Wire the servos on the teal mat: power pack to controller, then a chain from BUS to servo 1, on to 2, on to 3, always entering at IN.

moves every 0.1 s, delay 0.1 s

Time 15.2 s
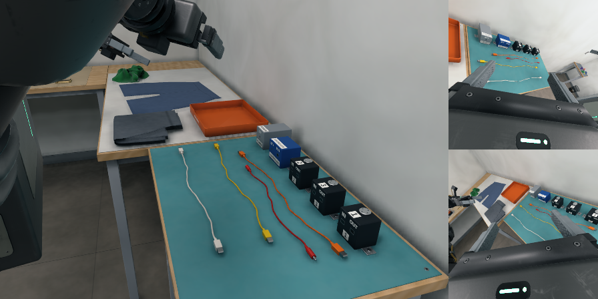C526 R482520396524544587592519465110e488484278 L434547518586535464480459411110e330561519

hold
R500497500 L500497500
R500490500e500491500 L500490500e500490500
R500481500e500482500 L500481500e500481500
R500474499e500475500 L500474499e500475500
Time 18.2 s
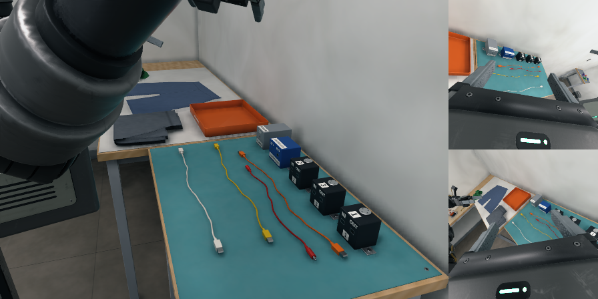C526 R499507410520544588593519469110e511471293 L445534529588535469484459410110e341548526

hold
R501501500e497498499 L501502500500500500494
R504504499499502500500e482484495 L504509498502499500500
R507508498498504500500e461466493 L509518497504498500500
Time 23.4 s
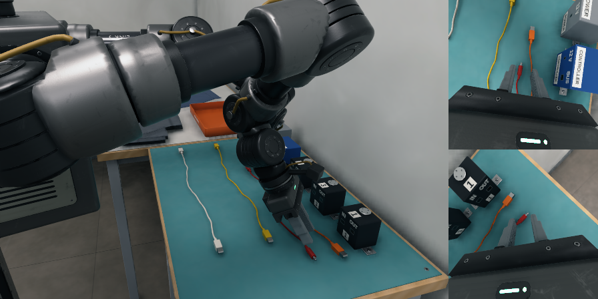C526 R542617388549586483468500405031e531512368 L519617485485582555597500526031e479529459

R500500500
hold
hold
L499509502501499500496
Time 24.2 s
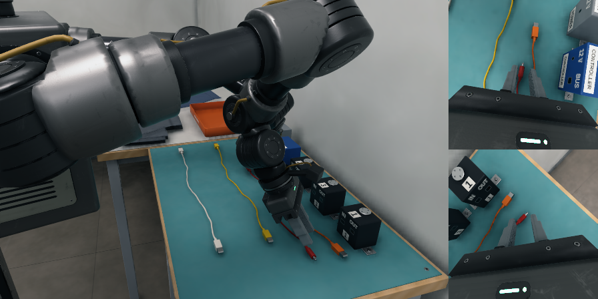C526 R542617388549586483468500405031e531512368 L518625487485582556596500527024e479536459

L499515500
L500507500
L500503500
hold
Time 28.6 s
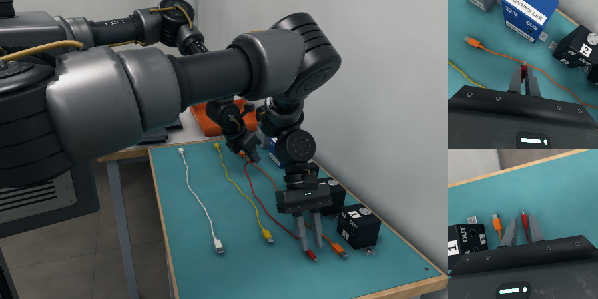C526 R545627388515586451404500472024e526525380 L523617479547582533558500418010e465519495

R499504500
R500501500
hold
R500500500500500500476
hold
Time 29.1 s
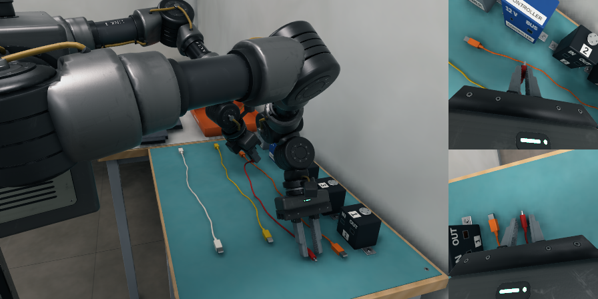C526 R544629388515586451404500471024e526526380 L523617479547582533558500418010e465519495

hold
hold
hold
hold
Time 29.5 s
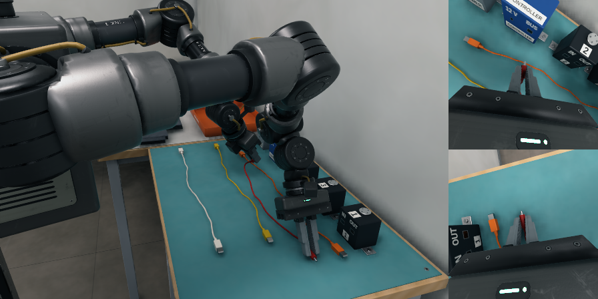C526 R544629388515586451404500471010e526526380 L523617479547582533558500418010e465519495

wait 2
R498490509500496500500 L499498503500501500500
R496481518500490500500 L498496507
R494473527500484500500e485474517 L497494511500502500500
R493473530500481500500 L496494513499503500500e486500519
R494478532500480500500 L496492516499504500500e480503526
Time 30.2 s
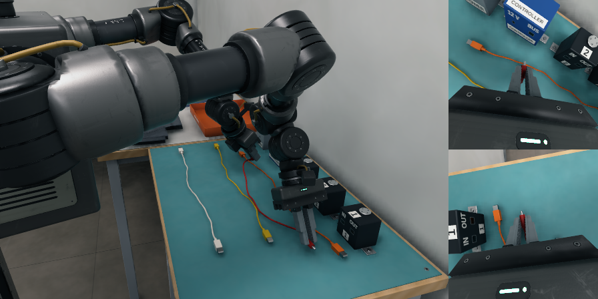C526 R543622395522586453409500458010e521518386 L523616482547582533556500417010e462518499

R494485531500479500500 L495492519500504500500
R495490530500479500500 L496491521500504500500
R494491529500479500500 L496491522500504499500
R494491529500479500500 L495491522500505499500
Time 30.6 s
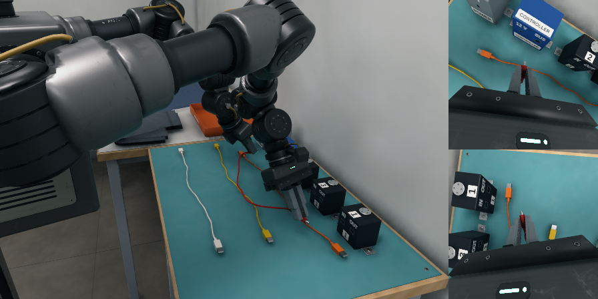C526 R541616407533586461424500435010e516513391 L521613489549582530552500415010e455518508

R493491530500478500500e492496507 L494493523500505500500
R493491530501478500500 L494493524500504500500
R494491529501479500500 L495495523500504500500
R494491529500479500500 L496496523500504500500e478502518
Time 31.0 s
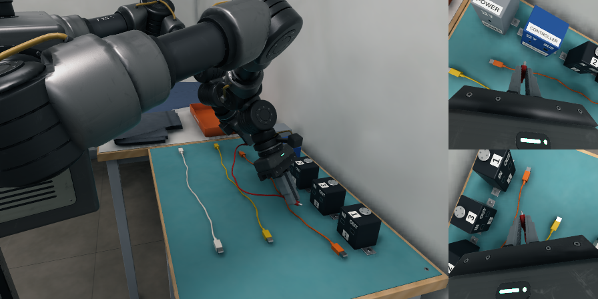C526 R539613418543586472446500416010e512511394 L519610498551582527547500412010e446516515

R493491530500479500500e495498504 L495497524500504500500e476508520
R492491531500479500500e497499503 L495498525500503500500e476509518
R493492532501479500500e499500501 L495501524500503500500
R493493535501479499500e497502503 L496503523500503500500
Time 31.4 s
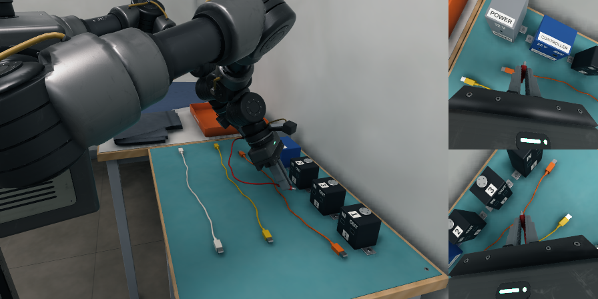C526 R536609430549586485470500404010e510510396 L518609507552582524543500409010e438519522

R491494539503479499500e496504505 L495506523
R488497547505480498500e495509507 L496507522500502500500
R486499555508482497500e495516508 L496509523
R483504560512486497500e495526510 L496510522500502499500
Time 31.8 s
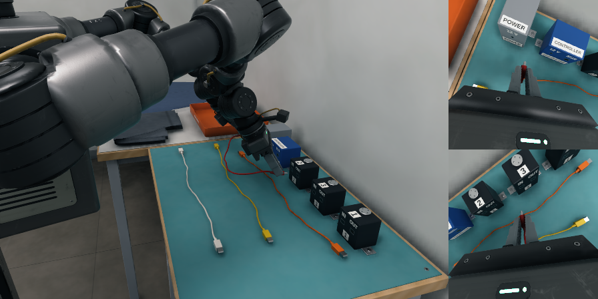C526 R533607446552585502497504400010e508513398 L516611516552582523540500408010e433521526

R483508562515491498500e494533511 L497511522
R483511563517493500500e493535512 L499510520500502500500
R483512562517494501500e493540509 L503508517500503500500e494512505
R482512562518494502500e493540507 L506508513500504500500e496513503
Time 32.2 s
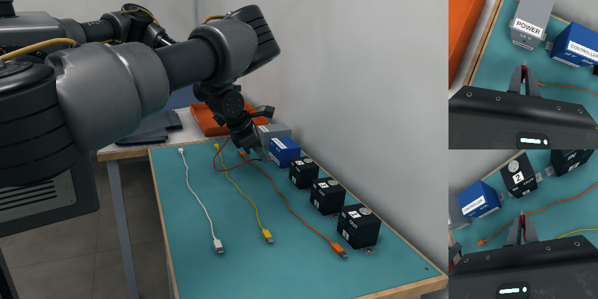C526 R527610469553582523510522403010e505526403 L516615524553582522538500407010e429525528

R483513561518495504500e491538506 L508507511500504500500e499514501
R488513558517494506500e491532505 L510506508500504500500
R495513551514493506500e491529504 L511505506500504500500
R507513537510492504500e493524503 L511504503500504499500
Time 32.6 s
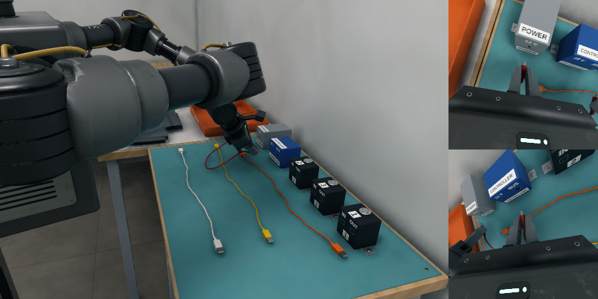C526 R522615492546577544515542410010e501539406 L519618528554582519533500405010e430529528

R516512525507493503500 L510504503500504500500
R521510515504494501500 L509503502500504500500
R520507509503495501500 L508503502500503500500
R515504505 L506502502
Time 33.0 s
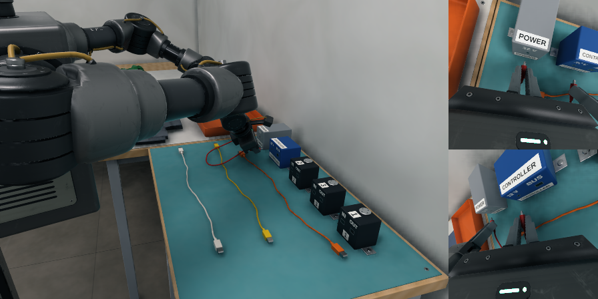C526 R528619501540575553521549416010e499545406 L523620529555582515528500404010e432530527

R510501503 L503502501500501500500
R504500502 L502500501
R502500500
hold
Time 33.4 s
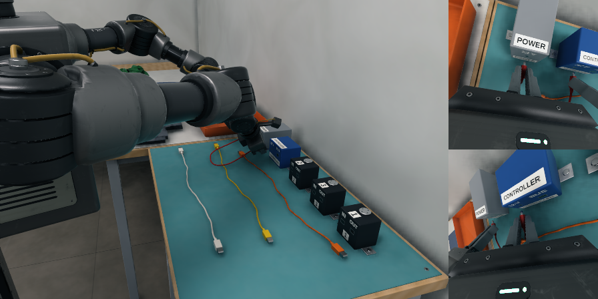C526 R532620502538574555523550417010e499546406 L524620530555582515526500404011e433531526

hold
L500500499
hold
R499500500
Re501507499
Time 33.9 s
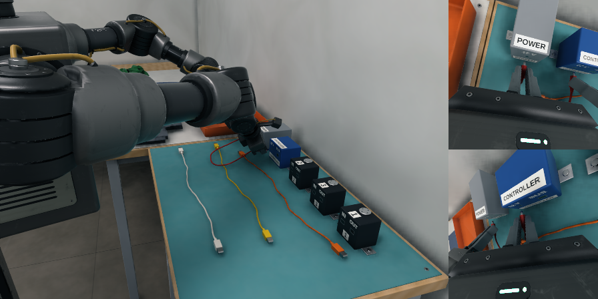C526 R532620502538574555522550417010e499546406 L524620530555582515526500404011e433531526

Re503512496
Re505516493
Re505516493
Re504517493
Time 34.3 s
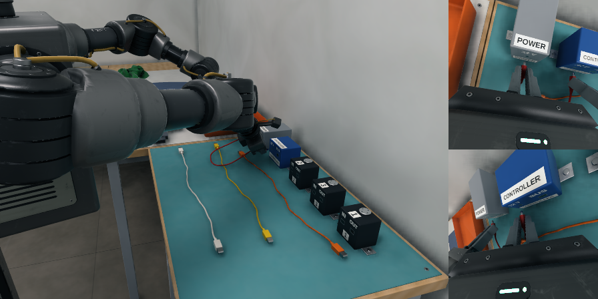C526 R531620502538574555522550416010e500551404 L524620529555582515526500404011e433531526

Re503518493
Re502519493
Re501520493
Re500520493
